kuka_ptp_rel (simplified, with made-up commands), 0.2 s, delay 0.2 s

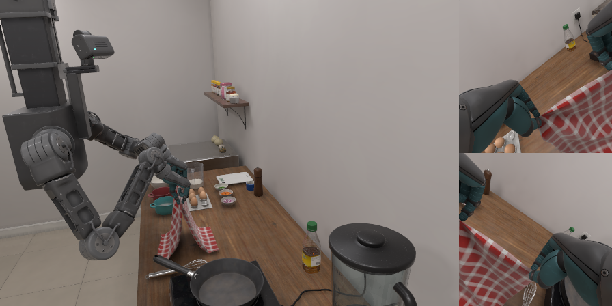R joints 18 17 -39 128 2 -105 44, 433 -79 260, -6 0 -100, 100 -4 -6, 0, tips 15 39 123, 17 53 124, 7 45 62, -10 44 56. L joints 38 40 -57 129 25 -95 63, 441 103 262, -5 1 -100, -100 4 5, 0, tips 14 -40 122, 17 -55 124, 6 -45 63, -11 -44 56. Torso joints 491. Base. Camera 395 -1297 827, 19 94 -30, 97 -22 -5

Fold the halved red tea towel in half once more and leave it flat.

R: PTP_REL {A1 0.34, A2 -0.63, A3 0.27, A4 1.25, A5 0.47, A6 -2.16, A7 -0.06}
L: PTP_REL {A1 0.29, A2 0.06, A3 0.72, A4 1.42, A5 1.20, A6 -1.75, A7 0.29}
